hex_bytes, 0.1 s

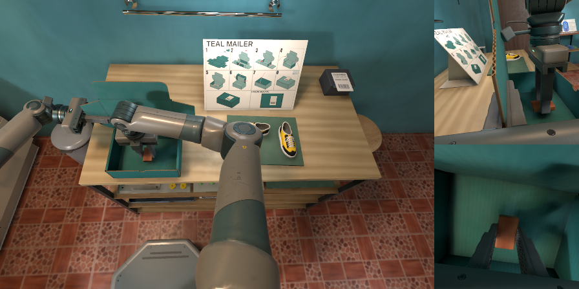R -240 787 354, 0 100 0, 100 0 4, 34. L -331 678 444, 99 14 2, 3 -5 -100, 2. Base. Camera 830, 4 89 45, 100 -4 0

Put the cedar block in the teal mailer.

8047FF830800800800D00800800800800800800FFF800800800
